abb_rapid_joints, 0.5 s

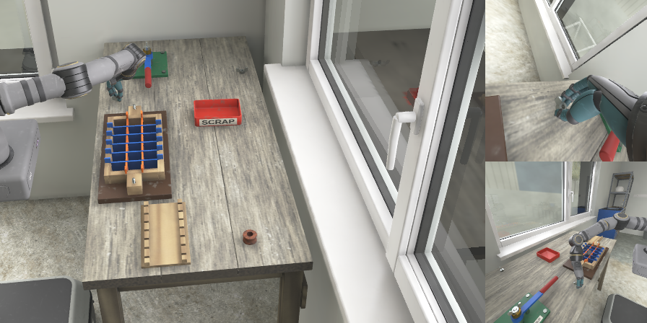R joints -10 83 67 60 -35 59 -74, 393 418 28, 0 0 -100, -57 82 0, 12, tips 12 26 104, 20 50 105, 6 52 106. Torso joints 530. Base. Camera 545 -1471 1151, 11 79 -60, 99 -14 1
MoveAbsJ [-9.8,82.9,67.2,60.2,-35.2,58.9,-74.1], vmax, fine, tool0;
g_MoveTo 11.9;
Set_thumb [12.5,26.3,104.1];
Set_index [19.7,49.9,105.1];
Set_middle [5.7,51.8,105.5];
Set_torso [530.4];
Set_base [0.0,0.0,0.0];

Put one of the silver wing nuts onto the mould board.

MoveAbsJ [1.9,73.2,71.5,74.3,-34.2,58.1,-65.9], vmax, fine, tool0;
g_MoveTo 0.0;
Set_thumb [12.8,36.6,101.2];
Set_index [19.3,46.1,104.1];
Set_middle [5.3,45.4,103.1];
Set_base [0.0,0.1,0.0];
